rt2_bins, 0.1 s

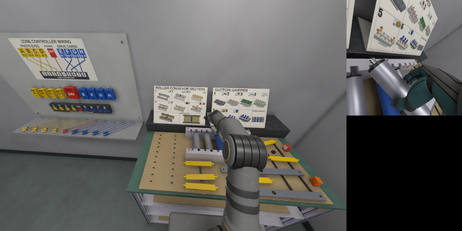R 581 -115 155, 0 0 -100, 48 -87 0, 36, tips 13 15 105, 17 63 105, 3 64 105. Base. Camera 27 164 714, 80 5 -60, 6 -100 0

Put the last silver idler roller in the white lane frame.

0 128 109 127 128 128 115 187 128 128 128 128 128 128 128 128 128 128 128 128
